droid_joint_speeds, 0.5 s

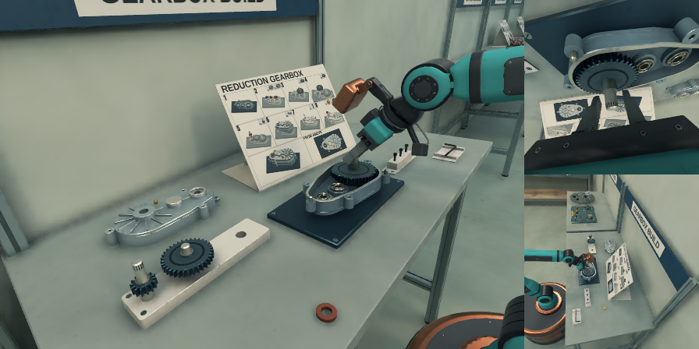R joints 1 -32 132 0 39 0, 479 -7 97, 65 -1 -76, 2 100 0, 38. Camera 181 633 382, 62 -66 -42, -75 -65 -8

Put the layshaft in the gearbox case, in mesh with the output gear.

[-0.05, -0.03, -0.21, 0.12, 0.25, -0.19, 0.65]
